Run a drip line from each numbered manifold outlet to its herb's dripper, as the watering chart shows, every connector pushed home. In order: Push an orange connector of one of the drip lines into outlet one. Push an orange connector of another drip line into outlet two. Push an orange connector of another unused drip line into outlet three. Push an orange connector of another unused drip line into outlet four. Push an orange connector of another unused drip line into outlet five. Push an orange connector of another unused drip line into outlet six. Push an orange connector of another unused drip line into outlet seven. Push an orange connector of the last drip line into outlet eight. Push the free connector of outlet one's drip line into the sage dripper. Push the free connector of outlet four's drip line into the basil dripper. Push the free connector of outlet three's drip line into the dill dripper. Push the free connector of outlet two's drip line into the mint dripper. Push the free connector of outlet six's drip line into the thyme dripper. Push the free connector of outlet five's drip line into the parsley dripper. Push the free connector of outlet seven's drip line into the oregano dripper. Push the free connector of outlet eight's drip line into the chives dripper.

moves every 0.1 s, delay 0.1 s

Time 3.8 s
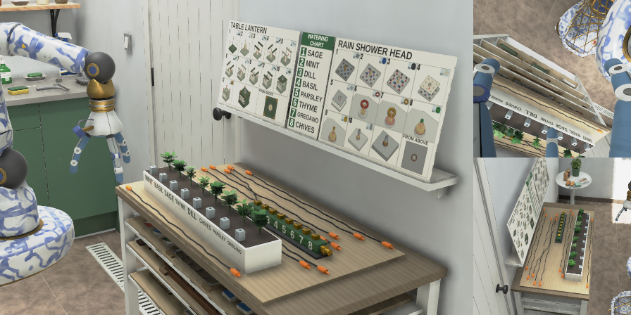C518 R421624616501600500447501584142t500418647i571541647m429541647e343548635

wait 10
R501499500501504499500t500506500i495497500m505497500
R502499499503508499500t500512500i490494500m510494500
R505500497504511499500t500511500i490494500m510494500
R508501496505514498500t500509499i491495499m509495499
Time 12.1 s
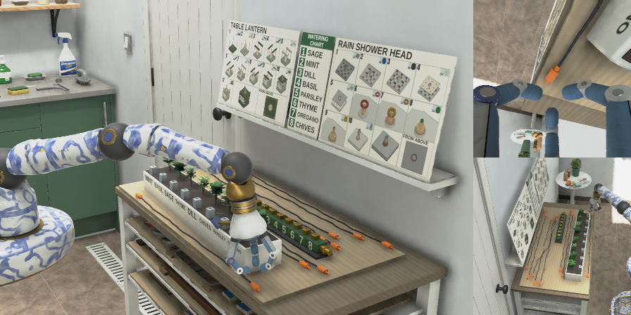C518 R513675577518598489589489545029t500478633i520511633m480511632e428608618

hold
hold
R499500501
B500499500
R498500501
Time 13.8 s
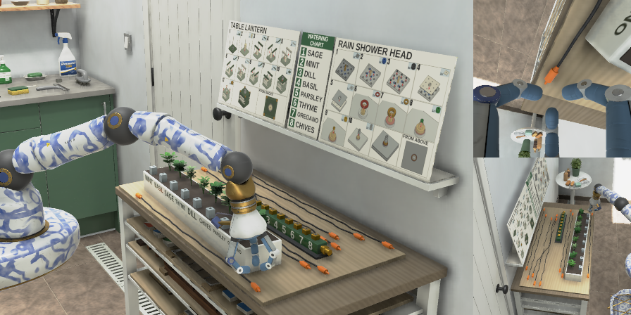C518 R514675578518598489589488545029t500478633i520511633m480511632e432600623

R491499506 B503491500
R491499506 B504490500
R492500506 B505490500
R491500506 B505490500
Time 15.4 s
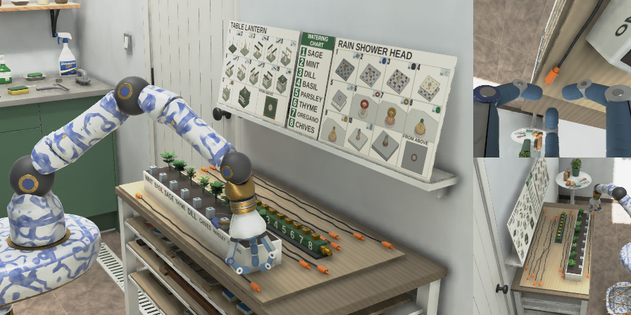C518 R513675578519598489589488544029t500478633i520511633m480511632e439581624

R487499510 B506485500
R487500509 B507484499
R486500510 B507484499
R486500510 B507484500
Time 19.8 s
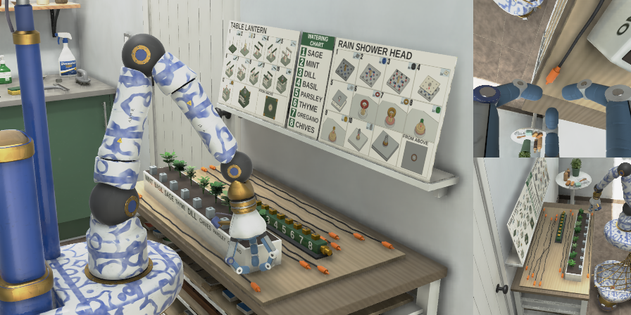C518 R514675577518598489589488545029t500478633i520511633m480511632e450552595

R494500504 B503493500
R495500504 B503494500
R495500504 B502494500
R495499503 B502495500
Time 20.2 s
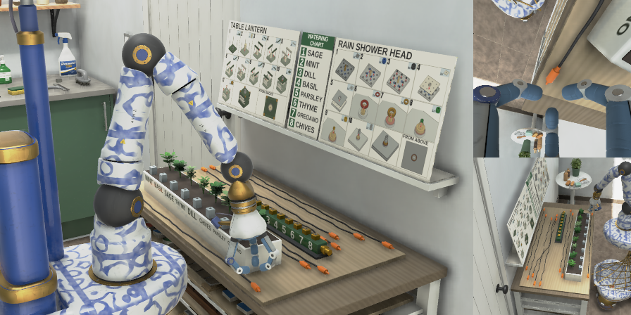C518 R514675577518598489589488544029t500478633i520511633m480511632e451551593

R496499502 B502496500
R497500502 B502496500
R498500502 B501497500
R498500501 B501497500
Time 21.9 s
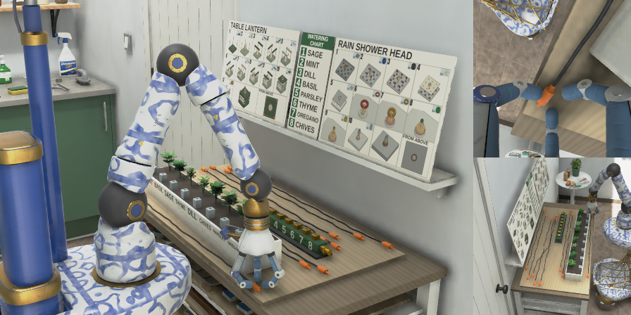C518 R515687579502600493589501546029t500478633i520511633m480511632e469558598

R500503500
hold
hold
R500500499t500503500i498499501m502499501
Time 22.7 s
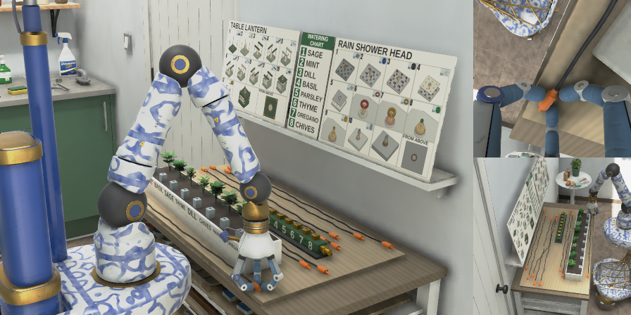C518 R515688579503600494589500546021t500482633i516509632m484509633e470558598

R500501500t500499500i496498500m500500499
Ri496498500m499500499
Rt500506496i493496495m508495494
R500501500t500513492i487492489m516490489
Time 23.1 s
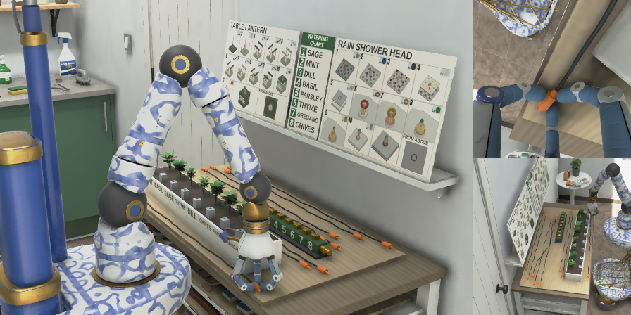C518 R515689579503600494589500546017t500482633i512507632m485509632e470558598

R500501500t500515491i485490486m518489487
Rt500511493i489492491m512492491
Rm509492492
R500496500t500511494
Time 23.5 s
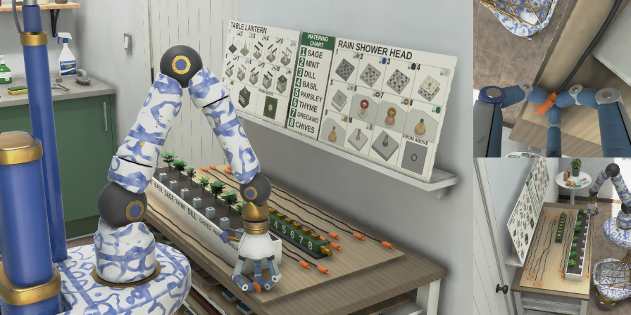C518 R515689579503600494589500546008t500485631i508507629m493508629e471558598

R500491500m509491492
R500485501
R500482501
R499487501
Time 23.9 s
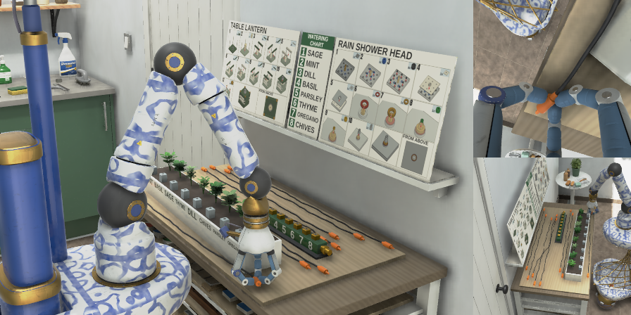C518 R515684580503600494589500546008t500485632i508507630m493508630e467557597

Rt500513492i487490490m511490490
Ri488491491m510490491
R501500500t500512493i489491491m509491491
R500499500501500500500m510491491
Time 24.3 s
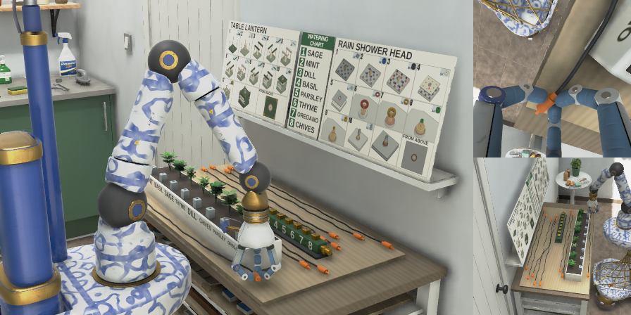C518 R514682580503600494589500545008t500485632i508507630m493508630e464555596

R499495503505500500500
R497490507509501501500
R495483511514501503500
R494477516518500504500
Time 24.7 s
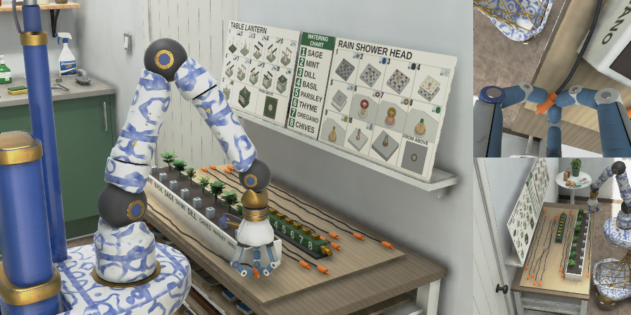C518 R514679582502600503589497545008t500485632i508507630m493508630e463554593

R493472521519499504500t500513492i488490490m511490490
R492469525519498504500t500515491i486489488m513489488
R492466529519497504500t500516490i484488486m514488486
R493463533519495505500t500517489i483488485m515487485
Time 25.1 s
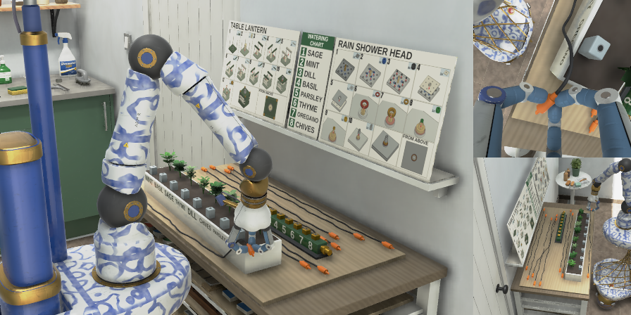C518 R510667592496596529589490545007t500485632i508507630m494508630e456551583

R494462537518494505500
R495463539516493506500
R495464540515493506500
R496465541514492506500
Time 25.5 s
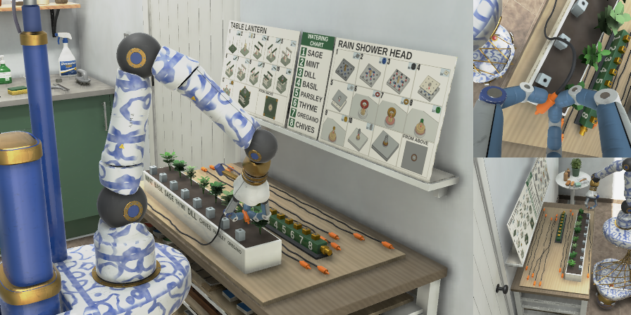C518 R507651608486586549586485550007t500486632i507507631m494508630e451549579

R498467543514492506500
R499468545513492506500
R500471546512491507500
R501473547512491507500
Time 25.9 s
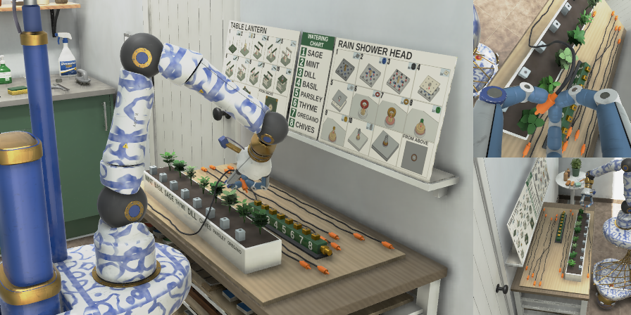C518 R506637626473575561581483556007t500486632i507508631m494508630e452550582

R503477550512490508500
R504481552512490509500e527513531
R506486553512489509500e531517536
R508492554512489510500
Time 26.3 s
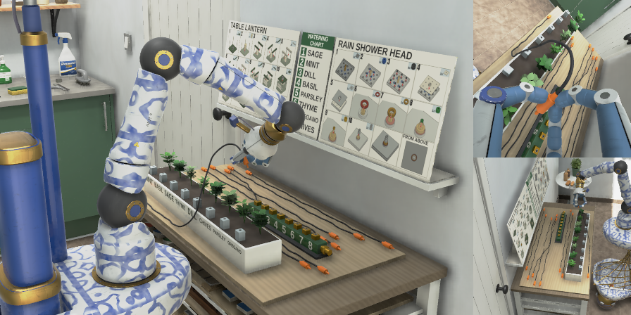C518 R507627647456561566574482565007t500486632i507508631m494508630e461553591

R509500553511488511500
R511509551511488511500
R511519548510488512500
R511529544510488513500
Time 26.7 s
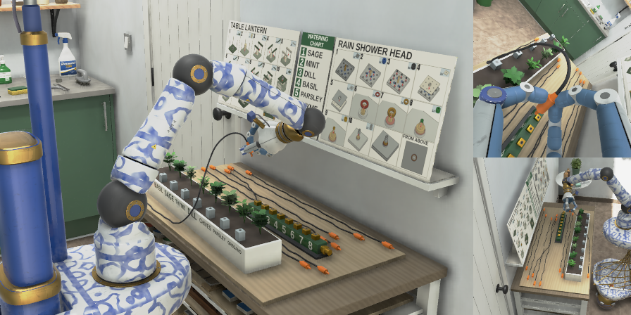C518 R510627669436543563563483576007t500486632i507508631m494508630e477565607

R512539538509489513500e552560518
R511546532508490513500e553567507
R510550523507491512500e549572501
R509551517507491511500e540578499
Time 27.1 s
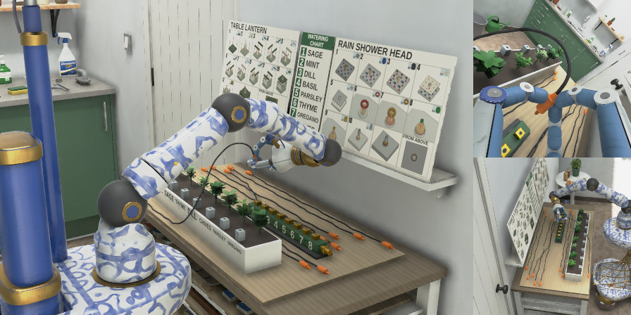C518 R514643684419523554552485584007t500486632i507508631m494508630e498589615

R508545510505494510500e528572500
R506536505503496507500
R502521502502498504500
Rt500514491i487489488m511489489
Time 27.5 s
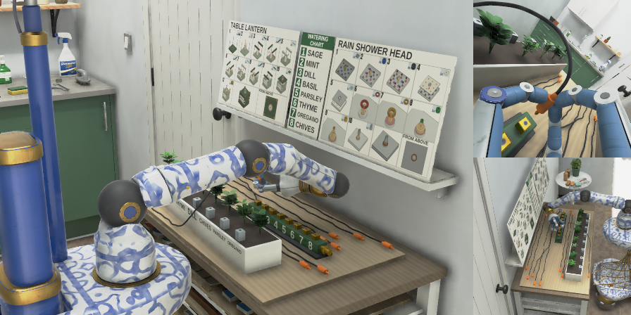C518 R517660687412510547545485588007t500486632i507508631m494508630e510619616

Rt500513493i489490490m509490491
hold
R500501501
hold
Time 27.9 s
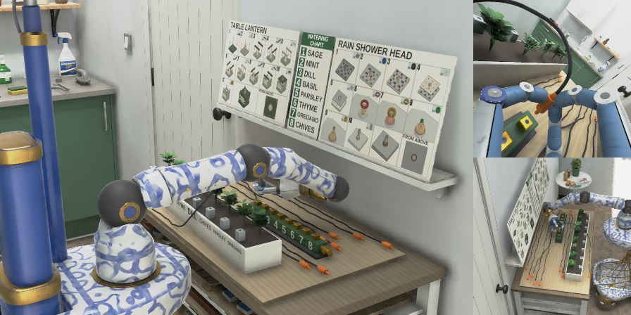C518 R517661687412509547545485588007t500485633i507508631m494508630e510622616

hold
hold
hold
hold
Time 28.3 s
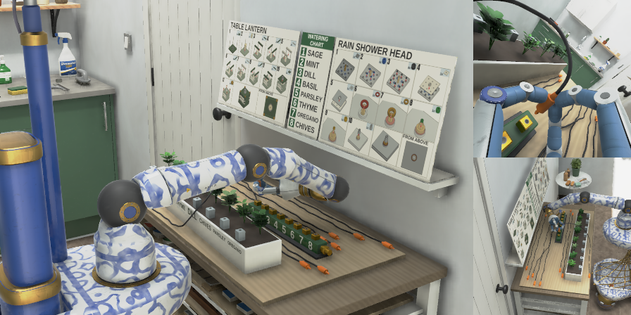C518 R517661688412509547546485588007t500485633i507508631m494508630e510622617

hold
hold
hold
hold
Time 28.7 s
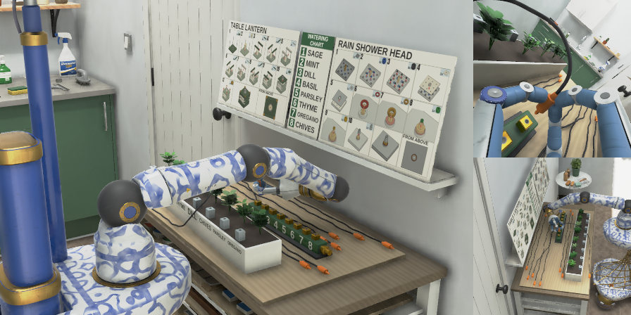C518 R517661688412509547546485588007t500485633i507508631m494508630e510622617

hold
hold
hold
hold
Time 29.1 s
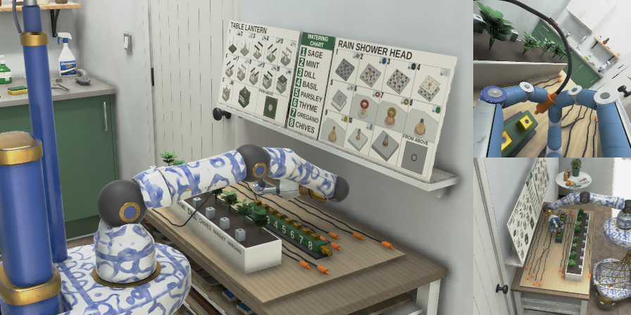C518 R517661688412509547546485588007t500485633i507508631m494508630e510622617

hold
hold
hold
hold
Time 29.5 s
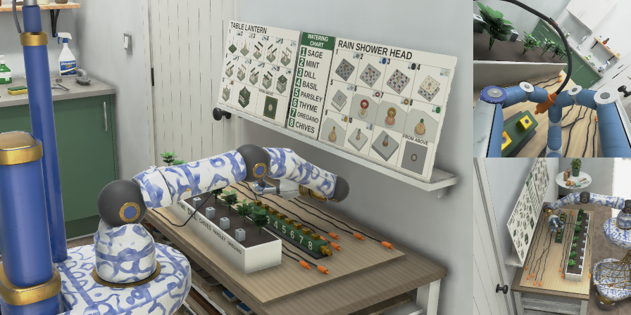C518 R517661688412509547546485588007t500485633i507508631m494508630e510622617

hold
hold
hold
hold
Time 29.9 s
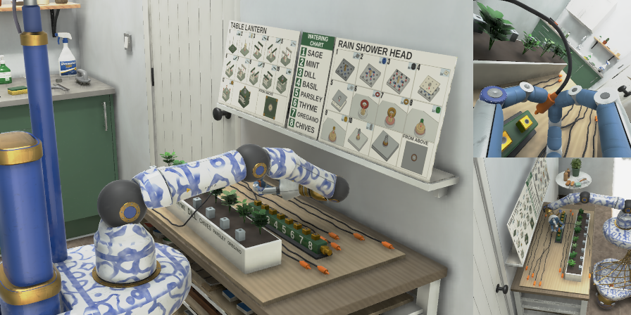C518 R517661688412509547546485588007t500485633i507508631m494508630e510622617

hold
hold
hold
hold
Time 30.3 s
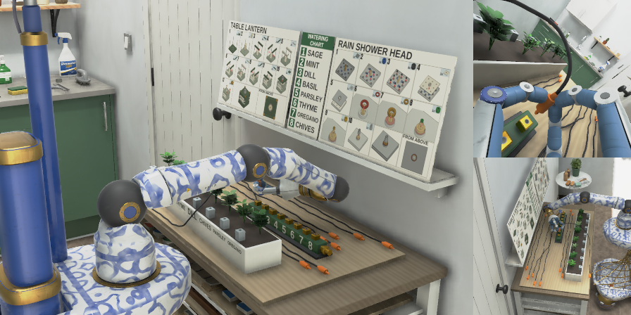C518 R517661688412509547546485588007t500485633i507508631m494508630e510622617

hold
R501509498503500501500
R501518497505500501500
R500517499504500501500
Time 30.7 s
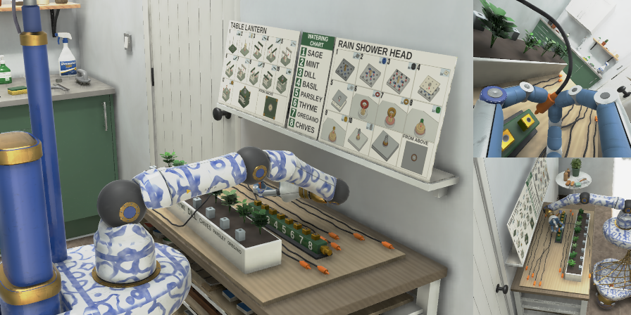C518 R517663687412507547546483587007t500485633i507508631m494508630e510624616

R498509502
R498505503
R499504503
R500505501
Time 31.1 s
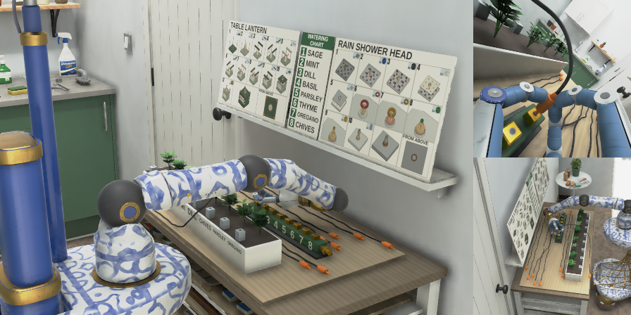C518 R517668688412506547546481587007t500485633i507508631m494508630e511629617

R500507500
R501505499
Rt500515490i486489487m512488488
Rt500517489i484488485m513487486
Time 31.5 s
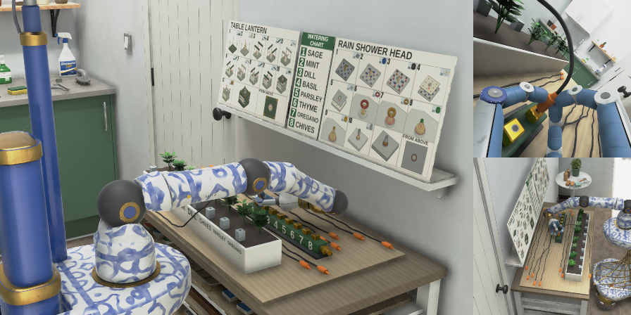C518 R517669688412506547546481587007t500485633i508508631m495508631e511632617

Rt500518487i483487483m515486484
hold
hold
hold
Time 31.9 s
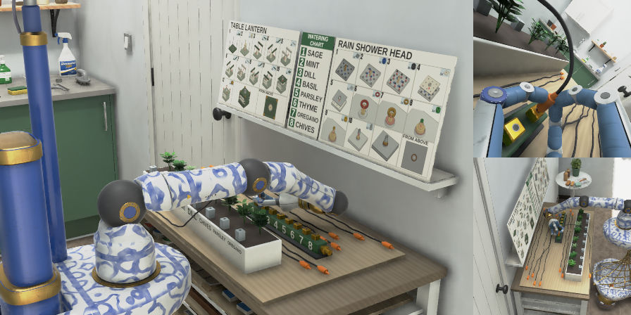C518 R517669688412505547546481587007t500486633i508508631m495508631e511632617

hold
hold
hold
R500501500
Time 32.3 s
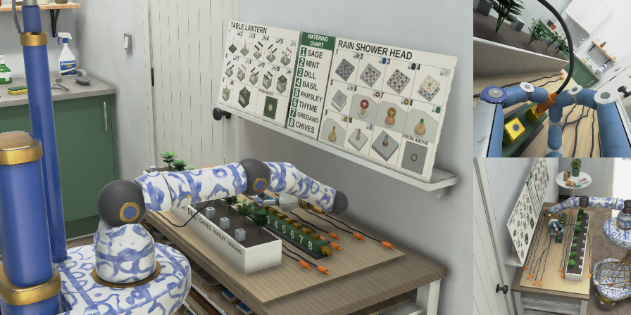C518 R517669688412505547546481587007t500486633i508508631m495508631e511632617

R500505500
R501509500
R501511500
R501511500
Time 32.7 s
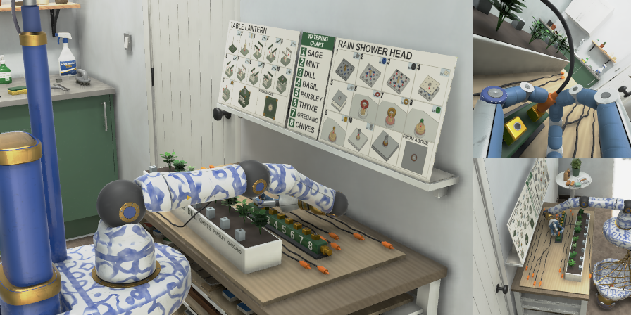C518 R517671688412505547546481587007t500486633i508508631m496508631e511633617

R501508500
hold
hold
hold
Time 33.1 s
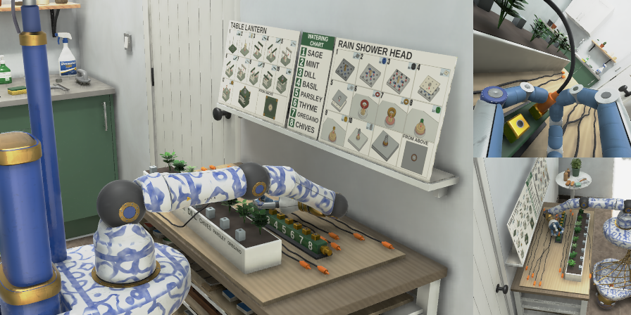C518 R517671688412505547546481587007t500486633i509508631m496508631e511634617

hold
hold
hold
hold
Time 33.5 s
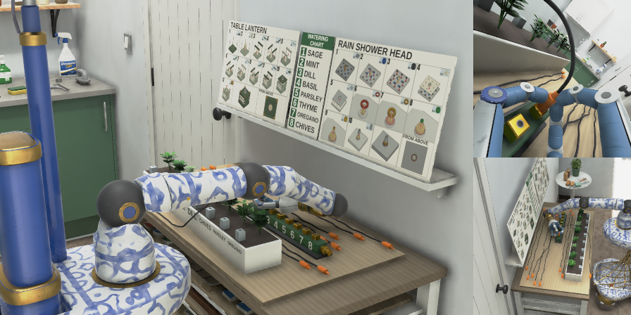C518 R517671688412505547546481587007t500486633i509508631m496508631e511634617

hold
R501504500
R501501500
R501500500
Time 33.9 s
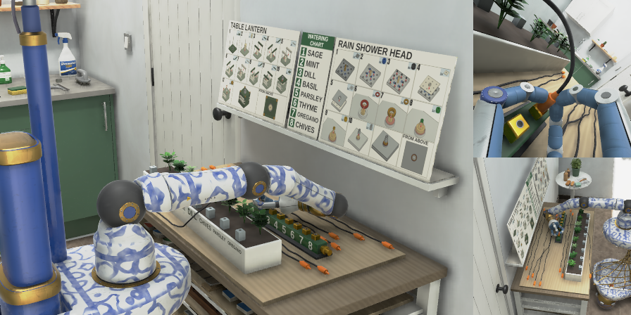C518 R517671688412506547546481587007t500486633i509508631m496508631e511634617

R501499500
R501499499
hold
hold
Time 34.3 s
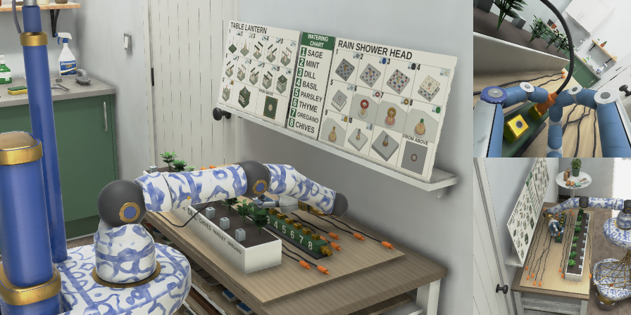C518 R517671688412506547546482587007t500486633i508508631m496508631e511633617

R500500500m515488483
R500501500t500512491i489490489m509491489
Rt500501497i501498497m496499497
Rt500493500i511503501m487504502
